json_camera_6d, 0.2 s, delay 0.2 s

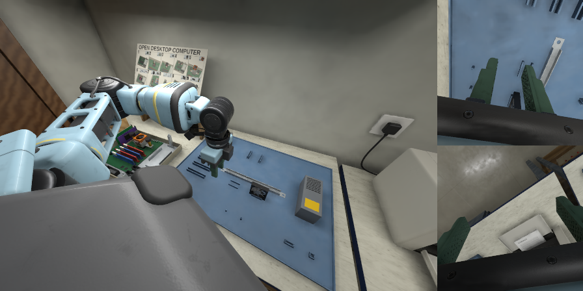R 401 232 -101, 0 75 66, -66 -50 56, 110. L -3 81 494, 0 75 66, 48 -58 66, 32. Base. Head 49 41. Camera 508, 0 -75 -66
{"right": {"position": [0.401, 0.232, -0.101], "rotation": [-0.752, 0.437, -0.494, -0.659, -0.497, 0.565], "gripper": 0.110}, "left": {"position": [-0.003, 0.081, 0.494], "rotation": [-0.879, -0.318, 0.356, 0.477, -0.579, 0.661], "gripper": 0.032}, "base": [0.000, 0.000, 0.000], "head": [0.851, 0.722]}

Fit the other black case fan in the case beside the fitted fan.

{"right": {"position": [0.402, 0.232, -0.101], "rotation": [-0.752, 0.437, -0.493, -0.659, -0.498, 0.564], "gripper": 0.110}, "left": {"position": [0.098, 0.098, 0.480], "rotation": [-0.873, -0.318, 0.369, 0.487, -0.579, 0.654], "gripper": 0.032}, "base": [0.000, 0.000, 0.000], "head": [0.850, 0.721]}
